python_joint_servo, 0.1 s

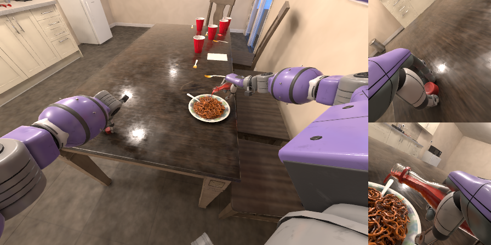R joints 68 78 -64 65 -4 20 92, 558 -550 70, 43 11 -90, 90 3 43, 11, tips 13 0 124, 19 29 100, 6 23 79, -7 22 77. L joints 105 -3 -103 40 51 -69 94, 679 25 15, 0 0 -100, -82 -58 0, 25, tips 15 -29 124, 24 -69 125, 6 -70 125, -10 -43 56. Torso joints 389. Camera 165 -44 506, 55 -37 -75, -56 -83 0
right.servo_j([1.184, 1.356, -1.119, 1.133, -0.078, 0.346, 1.600])
right.gripper.move(0.011)
right.move_thumb(0.013, 0.000, 0.124)
right.move_index(0.019, 0.029, 0.100)
right.move_middle(0.006, 0.023, 0.079)
right.move_ring(-0.007, 0.022, 0.077)
left.servo_j([1.827, -0.053, -1.805, 0.695, 0.886, -1.198, 1.639])
left.gripper.move(0.025)
left.move_thumb(0.015, -0.029, 0.124)
left.move_index(0.024, -0.069, 0.125)
left.move_middle(0.006, -0.070, 0.125)
left.move_ring(-0.010, -0.043, 0.056)
torso.move(0.389)

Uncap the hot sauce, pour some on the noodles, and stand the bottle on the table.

right.servo_j([1.187, 1.358, -1.123, 1.137, -0.083, 0.345, 1.605])
right.gripper.move(0.008)
right.move_thumb(0.012, 0.002, 0.125)
right.move_index(0.018, 0.028, 0.099)
right.move_middle(0.007, 0.023, 0.073)
right.move_ring(-0.007, 0.020, 0.068)
left.servo_j([1.813, -0.044, -1.751, 0.705, 0.839, -1.218, 1.627])
left.gripper.move(0.048)
left.move_thumb(0.015, -0.013, 0.124)
left.move_index(0.024, -0.079, 0.125)
left.move_middle(0.006, -0.080, 0.125)
left.move_ring(-0.010, -0.041, 0.062)
